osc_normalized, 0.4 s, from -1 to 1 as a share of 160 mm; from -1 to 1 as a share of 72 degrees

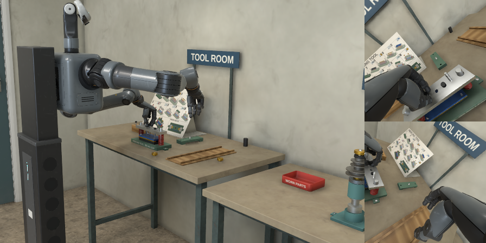R 574 -210 1014, 1 0 -100, 88 47 1, 58, tips 16 9 124, 27 84 125, 6 84 125, -13 40 67. L 530 100 915, 2 2 -100, -100 -1 -2, 6, tips 17 -34 124, 24 -57 125, 6 -55 125, -14 -42 57. Base. Camera -763 -1735 1393, 63 75 -20, 77 -64 1

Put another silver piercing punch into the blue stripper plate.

[0.000, 0.000, 0.000, 0.000, 0.000, 0.000, -0.22, 0.000, 0.000, 0.000, 0.000, 0.000, 0.000, 0.000, 0.000, 0.000, 0.000, 0.000, 0.000, -0.001, 0.001, 0.019, 0.000, 0.000, 0.000, 0.66, -0.001, 0.038, 0.002, 0.007, -0.040, 0.001, 0.000, -0.049, 0.003, 0.000, 0.006, 0.006, 0.000, 0.000, 0.000]
